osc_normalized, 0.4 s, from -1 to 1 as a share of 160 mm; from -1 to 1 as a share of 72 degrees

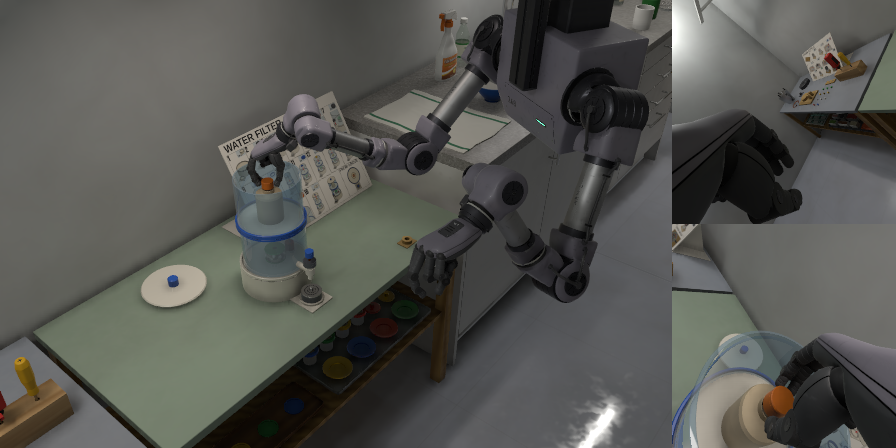R 641 -289 332, 0 -1 -100, 85 -53 0, 32, tips 15 24 124, 23 71 125, 5 70 124, -12 43 56, -28 40 51. L 494 360 437, 25 26 -93, -97 -1 -26, 24, tips 15 -27 124, 22 -67 126, 5 -66 125, -11 -40 66, -27 -38 59. Base. Camera 945 1213 1245, -25 -78 -57, -95 33 -3

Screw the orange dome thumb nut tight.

[0.001, -0.004, -0.002, 0.001, 0.000, 0.651, 0.30, 0.000, -0.007, 0.000, 0.000, 0.000, 0.000, 0.000, 0.006, 0.003, 0.000, -0.011, 0.046, -0.001, -0.007, 0.041, 0.000, 0.000, 0.000, 0.000, 0.000, 0.000, 0.49, 0.000, 0.000, 0.000, 0.000, 0.000, 0.000, 0.000, 0.000, 0.000, 0.000, 0.000, 0.000, 0.000, 0.000, 0.000, 0.000, 0.000, 0.000]
